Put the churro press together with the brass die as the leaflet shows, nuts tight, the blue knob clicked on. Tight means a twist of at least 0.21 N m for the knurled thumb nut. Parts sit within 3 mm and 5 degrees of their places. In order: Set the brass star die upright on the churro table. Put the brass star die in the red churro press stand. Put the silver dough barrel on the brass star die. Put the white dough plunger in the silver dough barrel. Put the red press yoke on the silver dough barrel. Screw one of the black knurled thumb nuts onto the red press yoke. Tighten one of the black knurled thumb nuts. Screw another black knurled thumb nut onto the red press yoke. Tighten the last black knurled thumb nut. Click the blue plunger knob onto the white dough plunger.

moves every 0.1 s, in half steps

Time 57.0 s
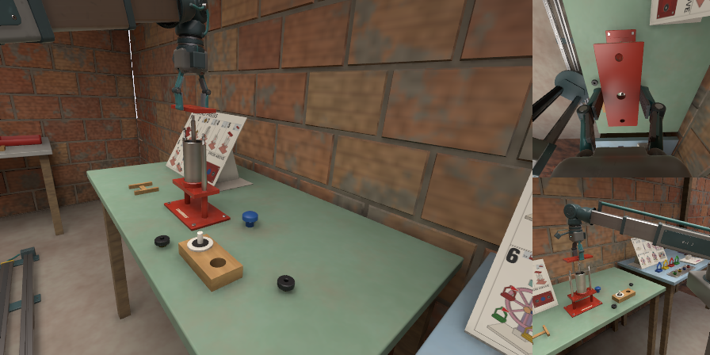C518 R452510431500600500576500564057e446459408

hold
hold
R500506500
R500516500500502500500
R500530500
R500538500
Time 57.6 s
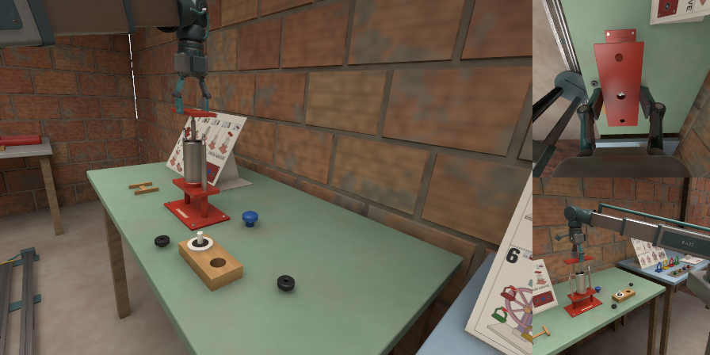C518 R452513431500600500577500564057e446461408

R500544500
R500544500
R500542500
R500538500
R500534500
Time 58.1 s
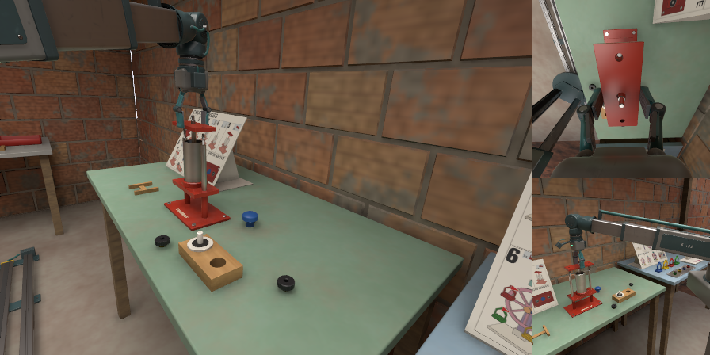C518 R452522431500600500577500564057e446469407

R500530500
R500530500
R500532500
R500532500
R500528500
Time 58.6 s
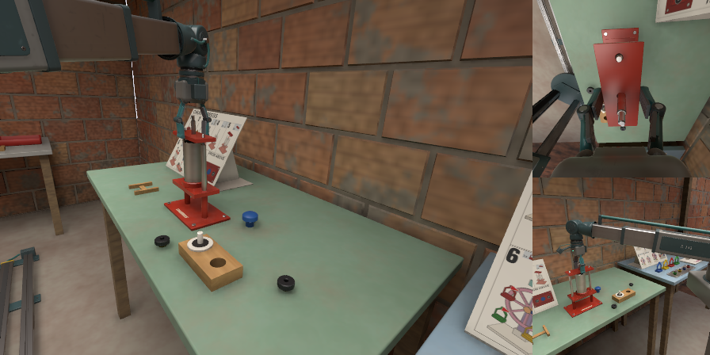C518 R452529431500600500577500564057e446474407

R500518500
hold
hold
hold
R500502500500500500514
hold
